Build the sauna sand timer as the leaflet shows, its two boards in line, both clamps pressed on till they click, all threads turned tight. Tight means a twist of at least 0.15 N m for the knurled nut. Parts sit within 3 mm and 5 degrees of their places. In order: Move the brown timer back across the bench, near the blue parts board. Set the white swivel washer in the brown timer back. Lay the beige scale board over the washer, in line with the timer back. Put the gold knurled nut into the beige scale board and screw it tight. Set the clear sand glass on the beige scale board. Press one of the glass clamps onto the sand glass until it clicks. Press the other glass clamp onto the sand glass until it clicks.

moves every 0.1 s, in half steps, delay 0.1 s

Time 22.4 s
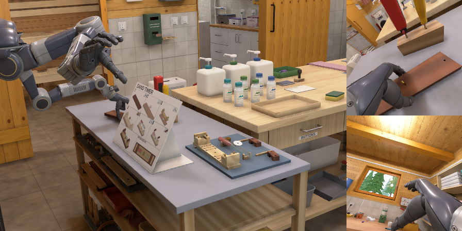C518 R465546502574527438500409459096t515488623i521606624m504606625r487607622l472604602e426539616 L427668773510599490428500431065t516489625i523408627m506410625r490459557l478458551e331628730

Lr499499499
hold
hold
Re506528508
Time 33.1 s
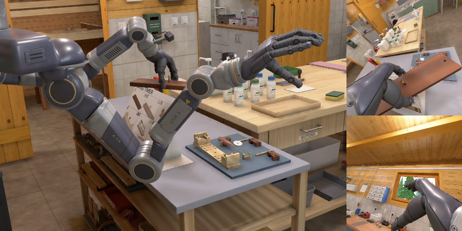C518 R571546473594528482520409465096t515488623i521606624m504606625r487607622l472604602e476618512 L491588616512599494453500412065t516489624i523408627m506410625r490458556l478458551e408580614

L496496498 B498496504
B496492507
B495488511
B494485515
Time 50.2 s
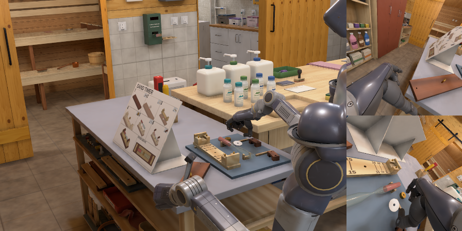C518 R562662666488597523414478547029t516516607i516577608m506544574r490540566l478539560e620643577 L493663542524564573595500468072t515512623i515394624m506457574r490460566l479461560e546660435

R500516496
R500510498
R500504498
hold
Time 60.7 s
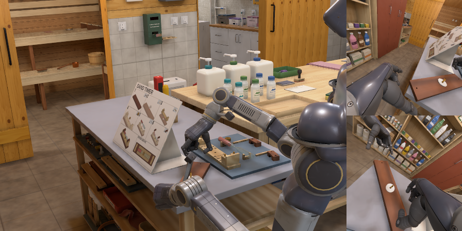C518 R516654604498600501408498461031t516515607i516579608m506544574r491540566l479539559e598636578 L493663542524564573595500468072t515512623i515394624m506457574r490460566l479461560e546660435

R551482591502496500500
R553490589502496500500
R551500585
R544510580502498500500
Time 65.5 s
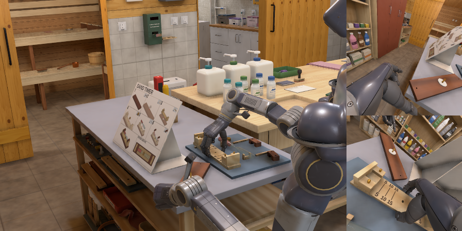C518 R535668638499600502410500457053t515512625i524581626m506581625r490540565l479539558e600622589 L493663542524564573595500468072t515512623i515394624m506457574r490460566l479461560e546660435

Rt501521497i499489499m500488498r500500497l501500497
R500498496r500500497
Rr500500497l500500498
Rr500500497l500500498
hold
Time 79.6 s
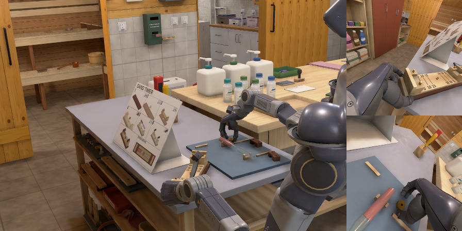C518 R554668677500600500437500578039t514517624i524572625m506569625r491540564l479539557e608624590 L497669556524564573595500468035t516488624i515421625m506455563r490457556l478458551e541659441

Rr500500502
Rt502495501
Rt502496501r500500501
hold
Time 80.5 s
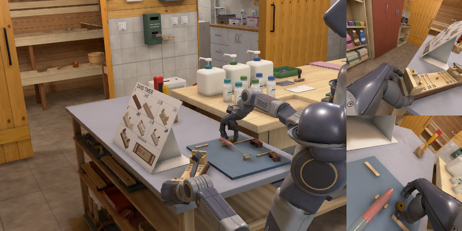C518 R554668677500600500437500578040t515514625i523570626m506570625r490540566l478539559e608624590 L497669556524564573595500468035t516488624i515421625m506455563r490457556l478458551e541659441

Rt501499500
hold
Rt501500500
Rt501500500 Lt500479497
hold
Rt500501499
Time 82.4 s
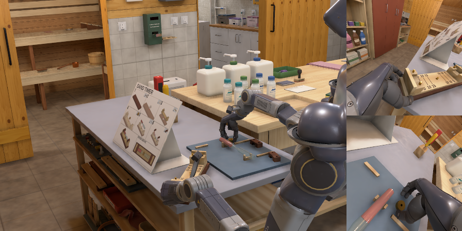C518 R554668677500600500437500578039t515516624i523570626m506570625r490540566l478539559e608624590 L497669556524564573595500468035t516488624i515421625m506455563r490457556l478458551e541659441

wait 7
Rt500502500 Lt499479497
Rt500504500
Rt500505500
hold
hold
hold
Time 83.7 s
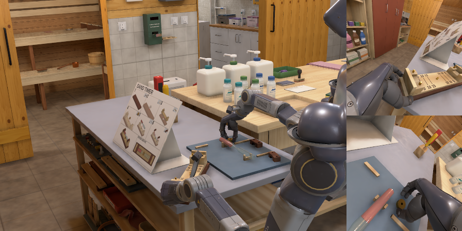C518 R554668677500600500437500578034t515520624i523570626m506570625r490540566l478539559e608624590 L497669556524564573595500468035t515488624i515421625m506455563r490457556l478458551e541659441

Rt500503500
Rt500504500
hold
Rt500504500
Rt500504500
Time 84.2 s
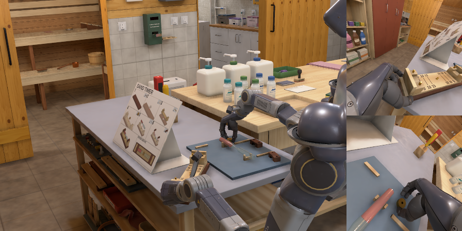C518 R554668677500600500437500578031t515523624i523570626m506570625r490540566l478539559e608624590 L497669556524564573595500468035t515488624i515421625m506455563r490457556l478458551e541659441

hold
hold
hold
hold
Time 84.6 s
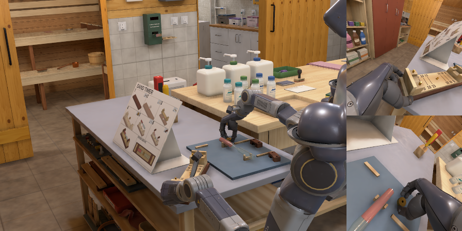C518 R554668677500600500437500578028t516527624i523570626m506570625r490540566l478539559e608624590 L497669556524564573595500468035t515488624i515421625m506455563r490457556l478458551e541659441

Rt499505500i500494500m500496501
hold
Ri500494500m500495500
Rt500499500i500496500m500494500
Rt500502499i500498499m500498499
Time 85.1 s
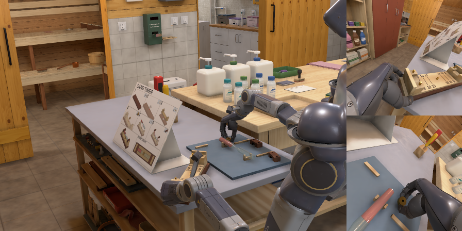C518 R554668677500600500437500578020t515530625i524565626m506566626r490540566l478539559e608624590 L497669556524564573595500468035t515488624i515421625m506455563r490457556l478458551e541659441

Rt501508498i500496499m500497499r500500499
Rt502515496i499495498m500497498r500500497l501500497
Rt502517495i499493498m500494497
Rr500500497
Rt501514496i499492498r500500497l501501498
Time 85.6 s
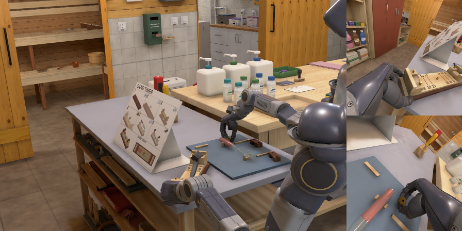C518 R554669677500600500437500578018t515531624i524564625m507565625r490540564l479539557e608624590 L497669556524564573595500468035t515488624i515421625m506455563r490457556l478458551e541659441

Rm499493498l501501498
Rr500500497l500501498
hold
Rr500501497l500500498
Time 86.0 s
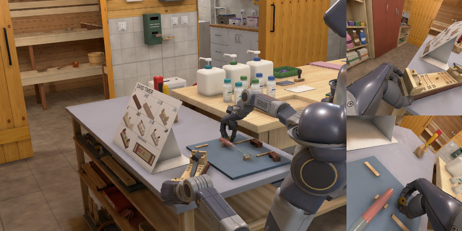C518 R554669677500600500437500578017t515531624i524564626m506564625r490540560l479540554e608624590 L497669556524564573595500468035t515488624i515421625m506455563r490457556l478458551e541659441

hold
R500490498r500501498l500501498
R500476498500498500500
R502456494500492500500r500501498
R501436490500484500500
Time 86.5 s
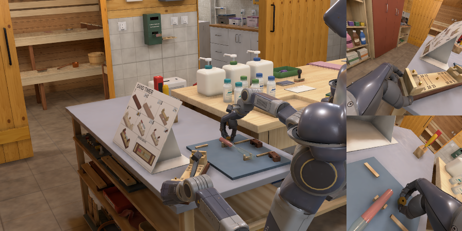C518 R554667677500600500437500578017t515531624i524564626m506564625r490541557l478541552e608624590 L497669556524564573595500468035t515488624i515421625m506455563r490457556l478458551e541659441

R501420480500478500500e513476513
R500408466500472500500r499501499l500501499
R499410448500470500500
R494418434500470500500
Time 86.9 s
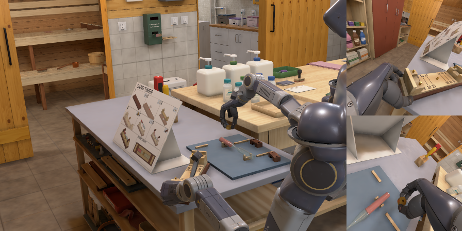C518 R554650673500600500425500566017t515531624i524564626m506564625r490542556l478541551e611620592 L497669556524564573595500468035t515488624i515420625m506455563r490457556l478458551e541659441

R490430420498470500500
R485442411498468500500
R481456405498468500500
R475466401498470500500e502516492
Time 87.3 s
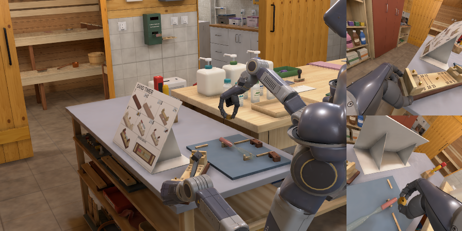C518 R552635657500600500412500547017t515531624i524564626m506564625r490543556l478542551e613622592 L497669556524564573595500468035t515488624i515421625m506455563r490457556l478458551e541659441

R468474400498470500500
R464482400498470500500
R458492400498468500500
R452498400500468500500
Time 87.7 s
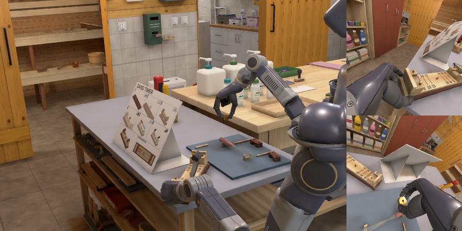C518 R545629636500600500403500526017t515531624i524564626m506564625r490543556l478542551e613626589 L497669556524564573595500468035t515488624i515421625m506455563r490457556l478458551e541659441

R449502403500470500500
R447508409498470500500
R445516411498468500500
R441520415500470500500e471508486 Lt498479497i503521497
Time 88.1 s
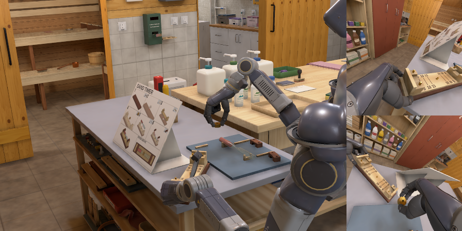C518 R534630615500600500400500502017t515531624i524564626m506564625r490543556l478542551e607630586 L497669556524564573595500468035t515488624i515421625m506455563r490457556l478458551e541659441

R437528419500470500500e469506486
R436536425500470500500e465508484
R438546433498470500500 L502500498
R443556443498470500500
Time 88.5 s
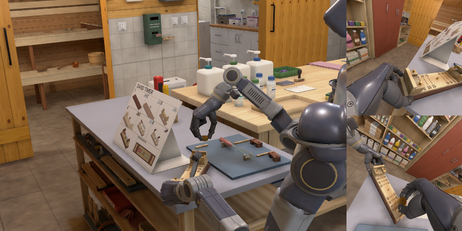C518 R520636597500600500402500479017t515531624i524564626m506564625r490543556l478542551e600632582 L497669556524564573595500469035t515487624i516420626m506455563r490457556l478458551e541659441

R454558456500474500500
R468554470500480502500
R481546483500484502500
R491536490500488500500
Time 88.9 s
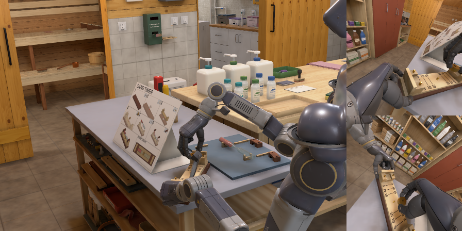C518 R510649588501600500408500460017t515531624i524564626m506564625r490543556l478542551e595635578 L497669556524564573595500469035t515487624i516420626m506455563r490457556l478458551e541659441

R496528494500492500500
R500524498500494502500
R500520498500496502500
R502514498 Lt500479497
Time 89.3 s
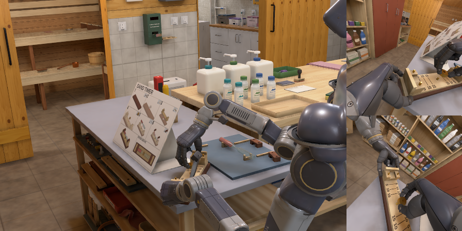C518 R508656586500600499412500453017t515531624i524564626m506564625r490543556l478542551e594637576 L497669556524564573595500469035t515487624i516420626m506455563r490457556l478458551e541659441

R502508498
R502502500
hold
hold
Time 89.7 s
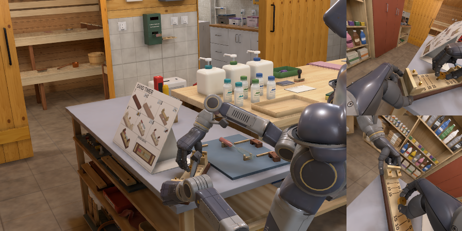C518 R508659586500600499412500452017t515531624i524564626m506564625r490543556l478542551e595638576 L497669556524564573595500469035t515487624i516420626m506455563r490457556l478458551e541659441

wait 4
R500500500t501514496i498491497m501494498
hold
hold
hold
R502502498500500502500
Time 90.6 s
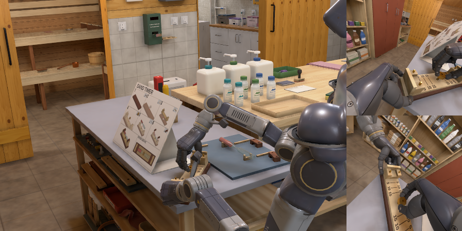C518 R508659587500600499412500452017t515531624i524563625m507564625r490543556l478542551e595638576 L497669556524564573595500469035t515487624i516420626m506455563r490457556l478458551e541659441

R504506498498500504500
R502510498
R502512498
R502510498
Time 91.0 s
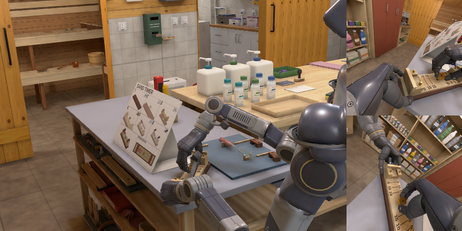C518 R508660587498600499412498453017t514531624i524563625m507564625r490543556l478542551e596639575 L497669556524564573595500469035t515487624i516420626m506455563r490457556l478458551e541659441

R502508500 Lt501479497i501521496
R500506498
R500504498500504500500
R502500498500524500500
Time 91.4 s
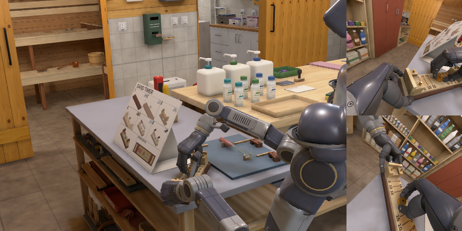C518 R508663587498600499412498452017t514531624i524563625m507564625r490543556l478542551e596640574 L497669556524564573595500468035t515488624i515420625m506455563r490457556l478458551e541659441

R502500498500548500500
R502502498500574500500
R502502496500594500500
R500500496500602500500
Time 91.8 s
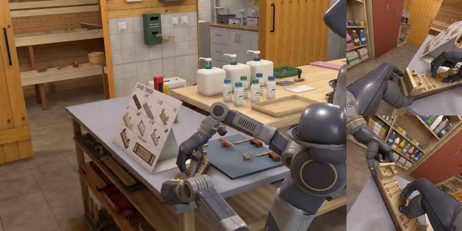C518 R508663586498600499401498485017t514531624i524563625m507564626r490543556l478542551e600645570 L497669556524564573595500468035t515488624i515420625m506455563r490457556l478458551e541659441

R500500496500604500500t504514496i499492498e492518466
R500500496500604500500
R498500498502602500500
R498500498502602498500
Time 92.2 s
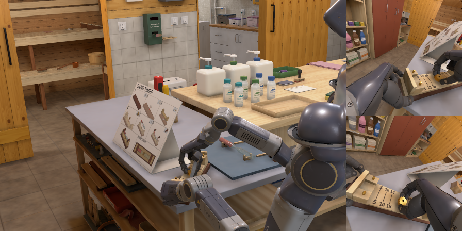C518 R508663586497600500420498559017t514531624i524563625m507565626r490543556l478542551e599650562 L497669556524564573595500468035t515488624i515421625m506455563r490457556l478458551e541658441

R498500498500604498500
R498500498500604500500
R500500498502602500500e417454485
R500500498502586498500
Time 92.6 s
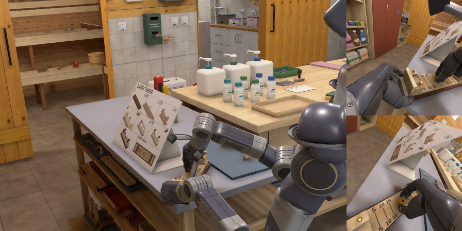C518 R508663586498600502485498599017t514531624i524563625m507564625r490543556l478542551e584646557 L497669556524564573595500468035t515488624i515421625m506455563r490457556l478458551e541658441

R500500498500562498500
R502500498500534500500
hold
R502500498
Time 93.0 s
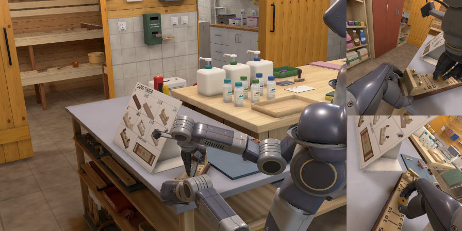C518 R508663586500600503533497594017t515531624i524563626m507564626r490543556l478542551e573638554 L497669556524564573595500468035t515488624i515421625m506455563r490457556l478458551e541659441

R502500498498500498500
hold
hold
Rt504515496i498492497m499494497
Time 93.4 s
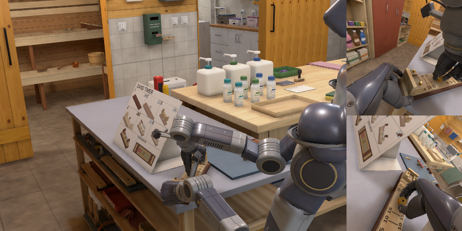C518 R508663586500600502533498594017t515531624i524563626m507564626r490543556l478542551e572638554 L497669556524564573595500468035t515488624i515421625m506455563r490457556l478458551e541659441

Rt503511497i498494498m499495498
R502500500500498500500t501504499i499498499m500498499
R500500500500494500500t499499500i501500500m501501500
R502500500502474500500t499498500i501502500m501502500
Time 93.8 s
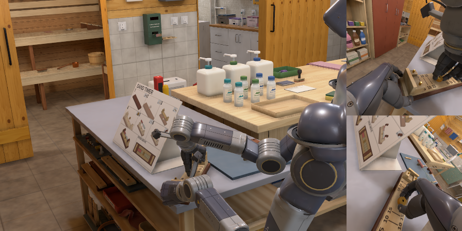C518 R508663586501600502533498594018t515531624i523564625m506564625r490543556l478542551e573638554 L497669556524564573595500468035t515488624i515421625m506455563r490457556l478458551e541659441

R502498500502448500500t500497500i500503500m500503500
R502498500502422500500t500496500i500504500m500504500
R502498500502402498500
R504498500502394498500i500502500m500501500e579534524
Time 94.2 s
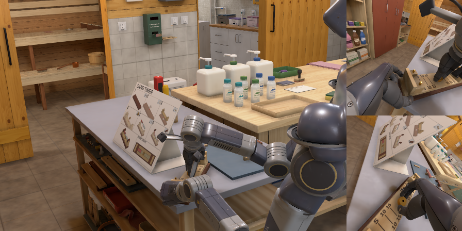C518 R508663586500600503496497600025t515527624i524567626m507568625r490543556l478542551e581644557 L497669556524564573595500468035t515488624i515421625m506455563r490457556l478458551e541659441

R502498500500392498500r500497503l500499501
R502498500500392498500r500498506l500498503
R502498500500394498500r500499505l501498506
R502500500498394498500i500499500m499499500r500500507l501499504
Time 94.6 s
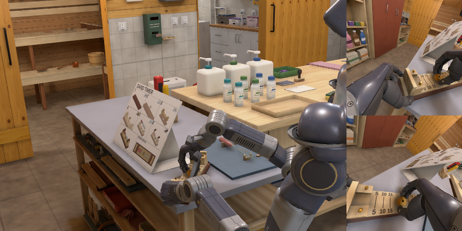C518 R508663586499600503424497565028t515526624i524569626m507569625r490540558l478541552e597650561 L497669556524564573595500468035t515488624i515421625m506455563r490457556l478458551e541659441

R502500500498392498500l501498503
R502498502498392498500l501499503
R500498502498392498500r500500502
R500496500496392498500
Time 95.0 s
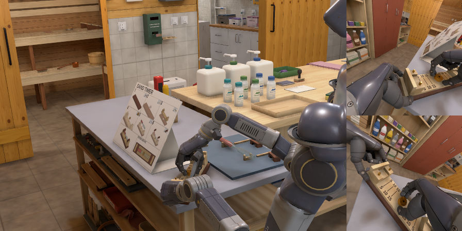C518 R508663586499600502401500489027t515526624i524568626m506568625r490540565l479539557e600645569 L497669556524564573595500468035t515488624i515421625m506455563r490457556l478458551e541659441

R500496498496396498500l500500501
R500496498498414498500l500500501
R502496498500436500500
R502498498500464500500
